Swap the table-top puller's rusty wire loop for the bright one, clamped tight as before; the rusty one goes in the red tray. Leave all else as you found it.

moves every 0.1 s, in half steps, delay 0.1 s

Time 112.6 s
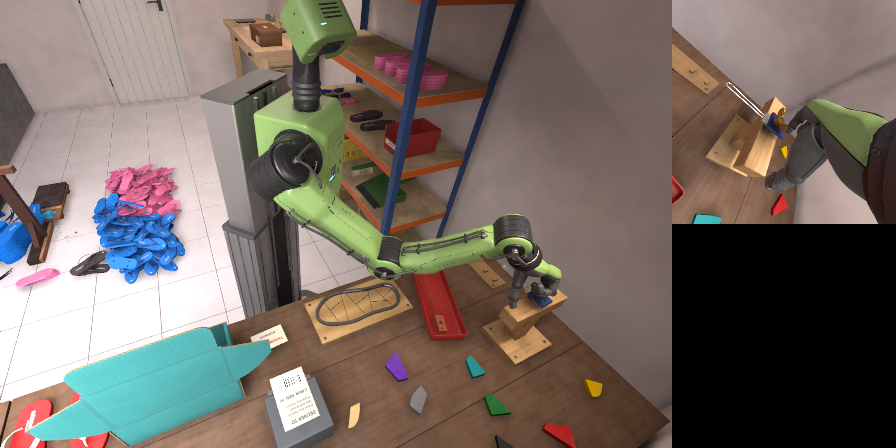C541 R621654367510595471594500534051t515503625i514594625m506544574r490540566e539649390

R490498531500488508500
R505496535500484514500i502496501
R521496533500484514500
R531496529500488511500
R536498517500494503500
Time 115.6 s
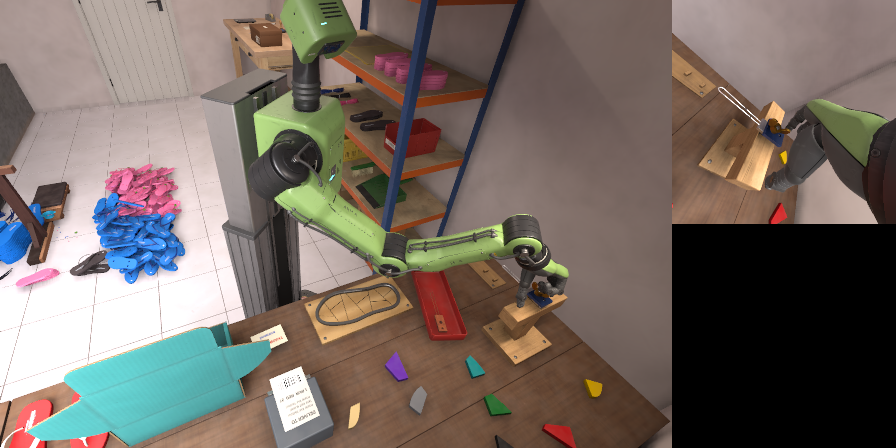C541 R626655367510595471594500533053t515503625i515597624m506544574r490540566e541646389

R463500501500500500500i499495501
R469500515501494501500i499493501
R482498527500490506500i500493501
R494498533500486508500i501493501
R510496534500484514500i502494501
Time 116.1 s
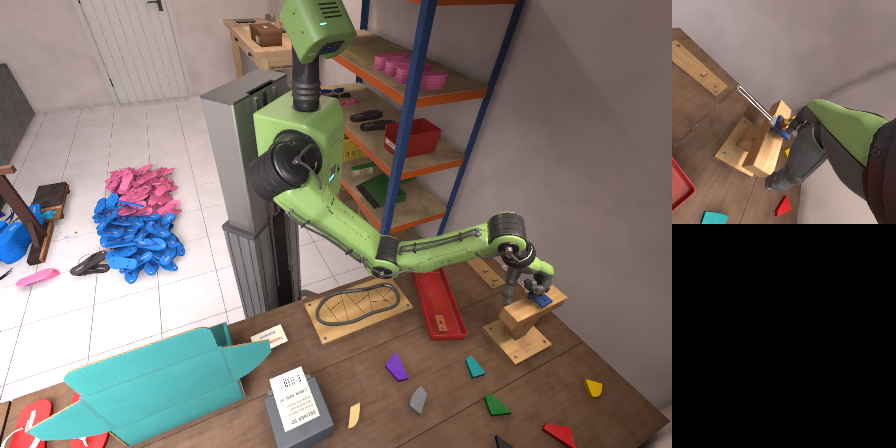C541 R619655370509596472592503538050t515503625i513591625m506544574r490540566e539649391

R524496533500484514500i503496501
R533498526500490508500
R536500514500496500500i502503500
R534502502500504492500i501505500
R528506491501508484500i500508499
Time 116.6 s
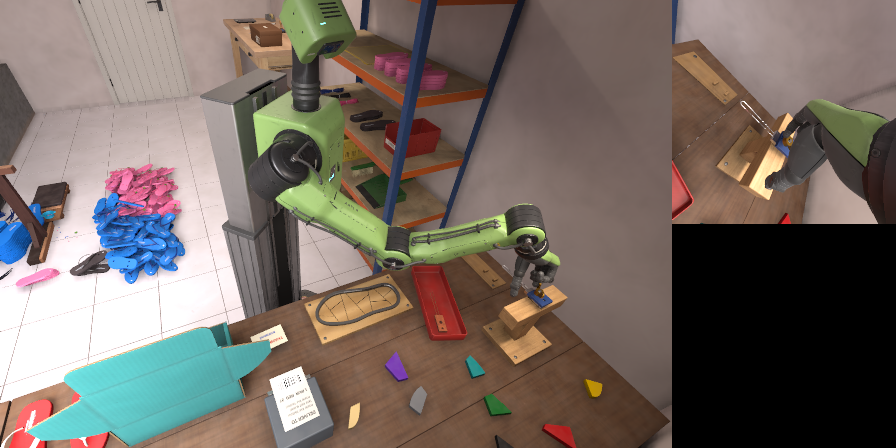C541 R627654375506596473590507544047t516503625i516585626m506544574r490540566e544642392

R519506477500512486500i499508499
R509504467500512492500i499508499
R495502462500512497500i498505499
R483500462499512499500
R472500471499508499500
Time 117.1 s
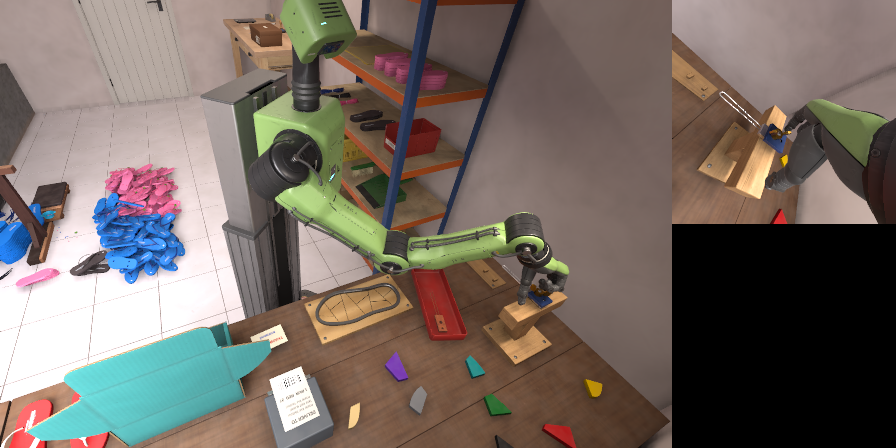C541 R628655368510595472594501535052t515503625i516596625m506544574r490540566e542645389

R464500483500506500500i498497501
R462502497500502500500i499495501
R466500509500498500500i499493501
R477500525502492504500i500492501
R488498533500486508500i501493501
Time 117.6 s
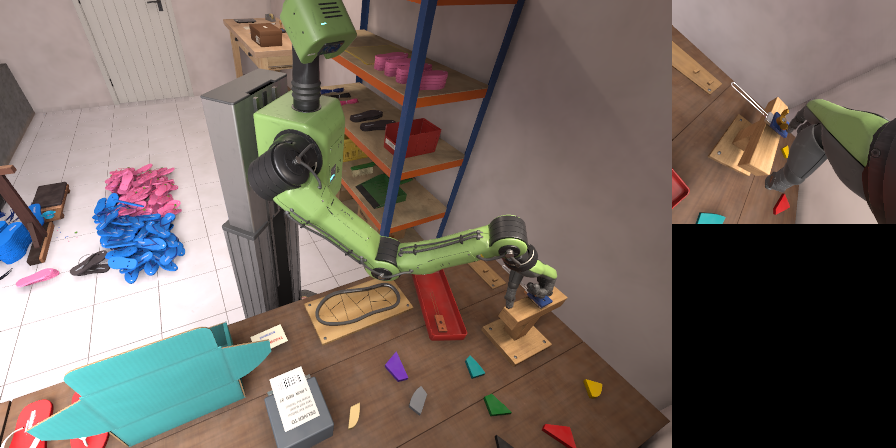C541 R620655368510595472594501535051t515503625i513594625m506544574r490540566e538650391

R505498535499484513500i502494501
R519496532501484517500
R529496527500488511500i503499501
R535498519i502502500
R536502506500500494500i501504500
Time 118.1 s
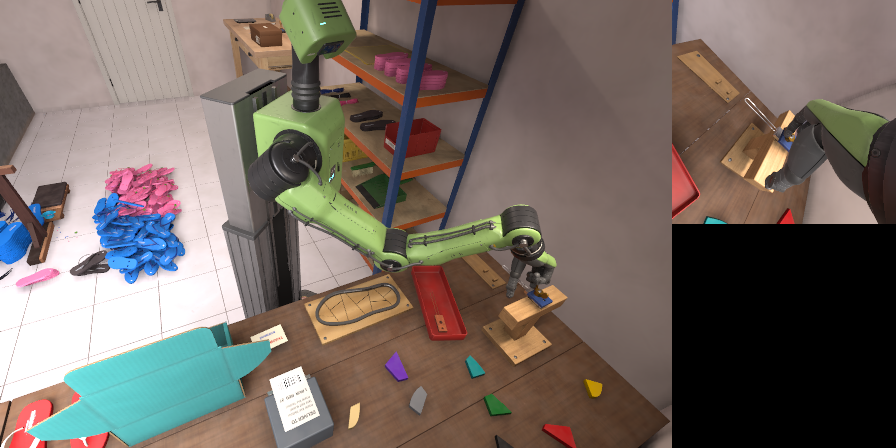C541 R624655375504596473589509545047t516503625i516584626m506544574r490540566e544643392

R532504495500506486500i500506499
R523506481500512486500i500508499
R512504470500514489500i499509499
R499504463500512494500i499507499
R488502464500510497500
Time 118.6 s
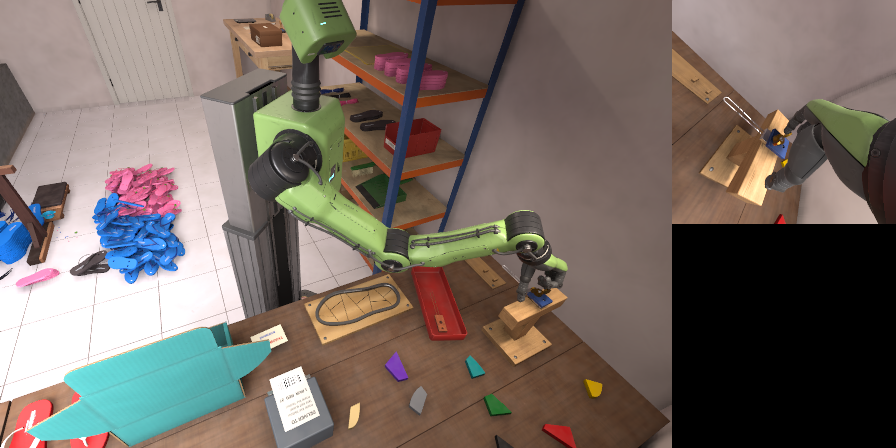C541 R629656371510595472593501537051t516503625i517594625m506544574r490540566e543644390

R478502471499508499500i498501500
R471504481500506500500i498498500
R470504491i498496501
R473502499i499492501
R479502505500498500500i499491502
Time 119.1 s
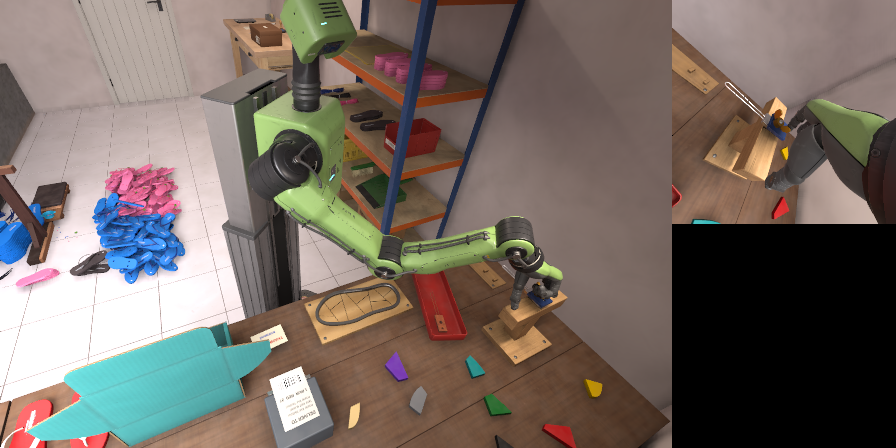C541 R623656367510595471594500533054t515503625i514599624m506544574r490540566e539648389

R482502510500496500500i500489502
R485500513i501488502
R488502513500496503500i503487502
R490502510500496503500i504486502
Ri505485502
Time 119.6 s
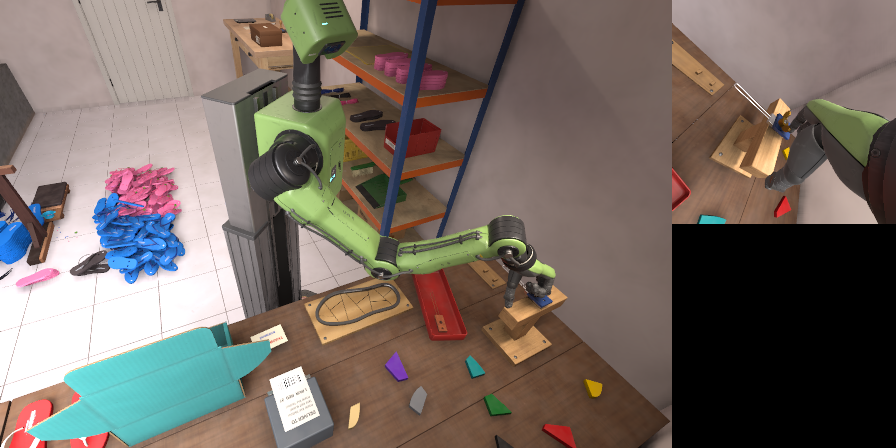C541 R621656368511595471594500535053t515503625i511597624m506544574r490540566e538650391

R492502509i505485502
Ri506484502
Ri506484502
Ri507483502
R492502509i506482502
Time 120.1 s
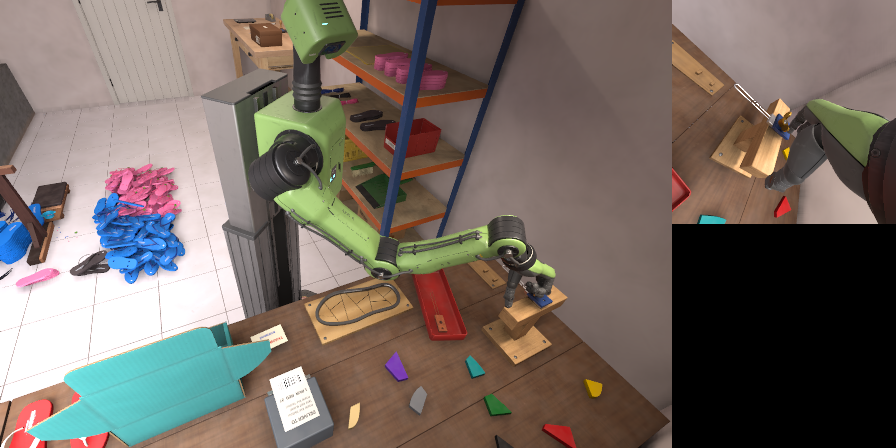C541 R621656368511595472594500534052t516503625i513595624m506544574r490540566e538650391

Ri506482502
R494502503500498503500i506482501
R498498493500502503500i506482501
R498484493
R501464499i501500500
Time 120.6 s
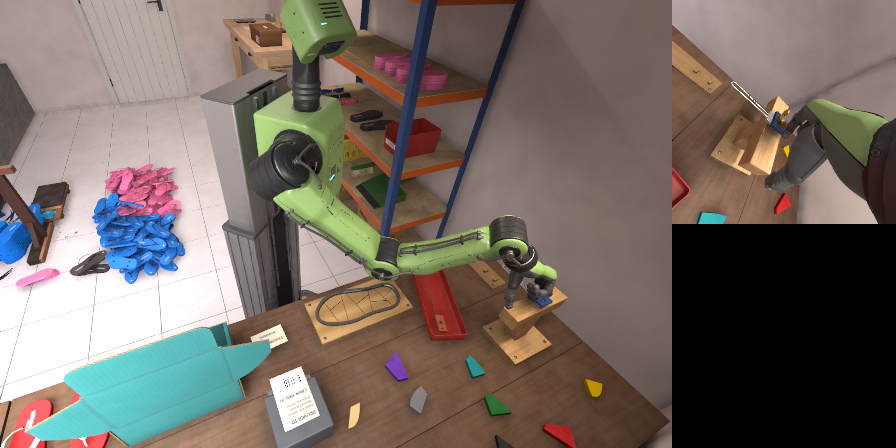C541 R620655366509595471595501532043t516503625i519577626m506544574r490540566e539649389

R500442506i497512500
R496426513500496500500i496514500
R488418522500494500500
R481420529500492500500i498505499
R481434529500492500500
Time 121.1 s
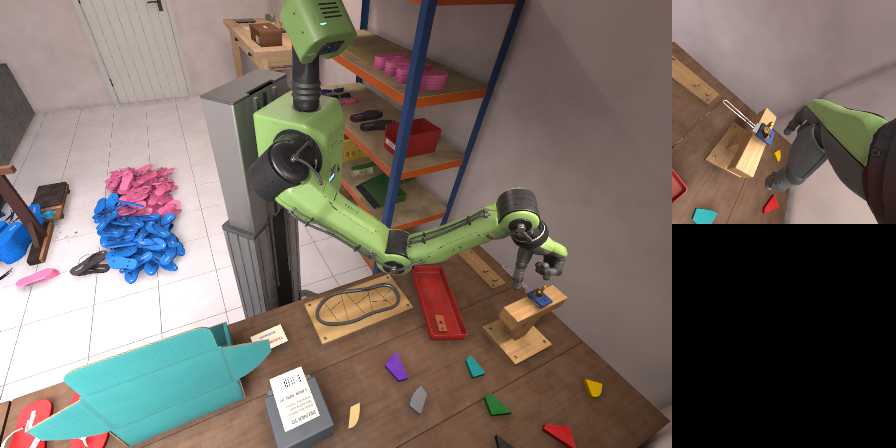C541 R618636370511595472593500537050t516503625i515590626m506544574r490540566e545640389

R485452525500492500500
R491472516
hold
R499498501
hold
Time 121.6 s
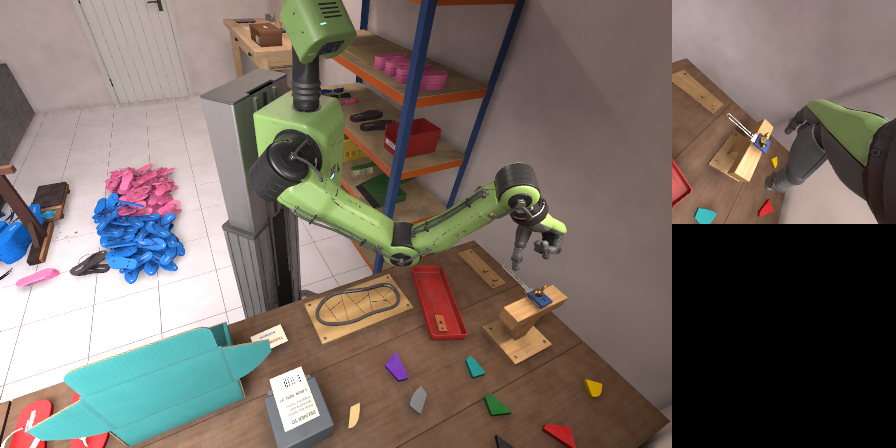C541 R616629374512595472592500540050t516502625i515592625m506544574r490540566e548637391

hold
hold
hold
hold
hold
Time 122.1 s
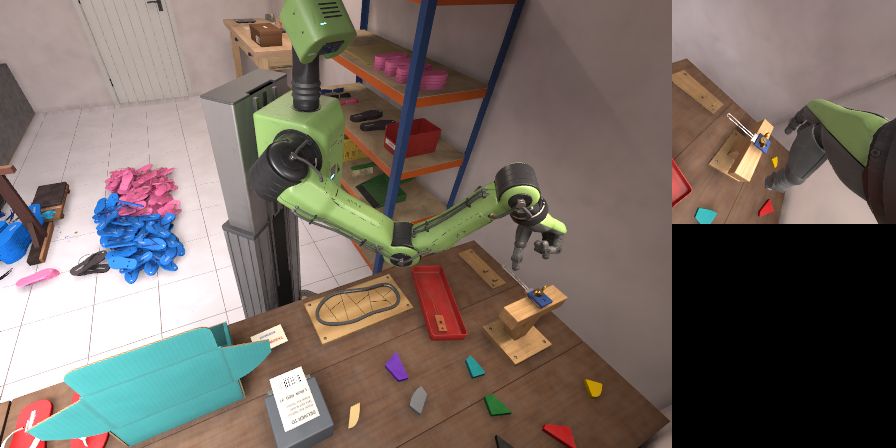C541 R616629374512595472592500540050t516502625i515592625m506544574r490540566e548637391

hold
hold
hold
hold
hold
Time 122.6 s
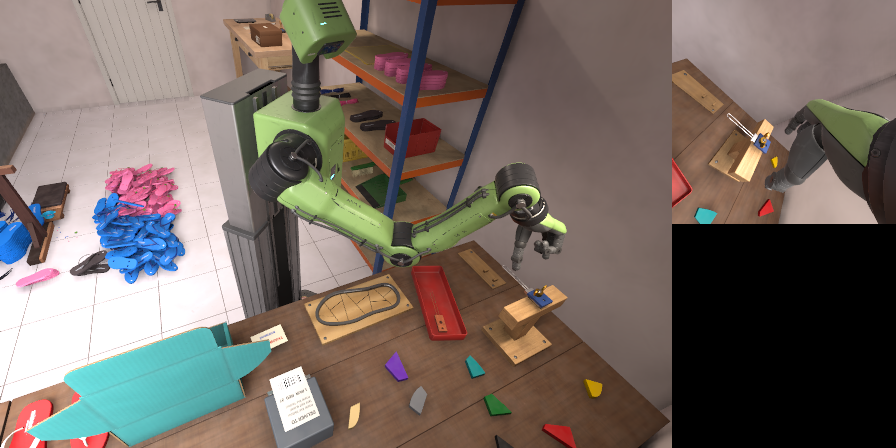C541 R616629374512595472592500540050t516502625i515592625m506544574r490540566e548637391

done
